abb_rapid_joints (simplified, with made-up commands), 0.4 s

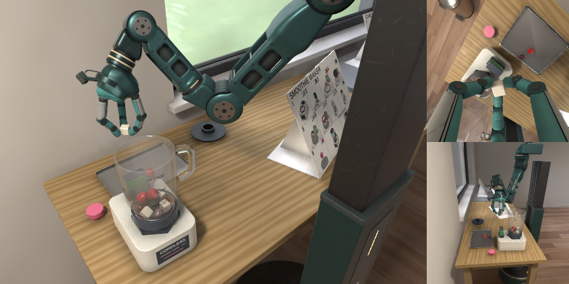R joints -48 31 111 32 -106 153, 338 378 287, -1 7 -100, 7 -100 -7, 22, tips 0 -18 152, 16 9 152, -18 10 152. Torso joints 825. Base. Camera -329 646 742, 62 -51 -59, -65 -76 -2
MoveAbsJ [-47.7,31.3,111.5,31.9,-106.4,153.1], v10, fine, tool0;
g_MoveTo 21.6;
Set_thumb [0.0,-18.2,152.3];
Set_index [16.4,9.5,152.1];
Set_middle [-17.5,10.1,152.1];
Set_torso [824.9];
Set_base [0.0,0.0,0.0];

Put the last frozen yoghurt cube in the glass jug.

MoveAbsJ [-51.7,29.8,122.7,50.2,-106.6,156.3], v300, fine, tool0;
g_MoveTo 6.8;
Set_thumb [0.0,-8.1,147.7];
Set_index [4.6,2.2,146.4];
Set_middle [-5.3,3.6,146.4];
Set_base [-0.1,0.0,0.0];
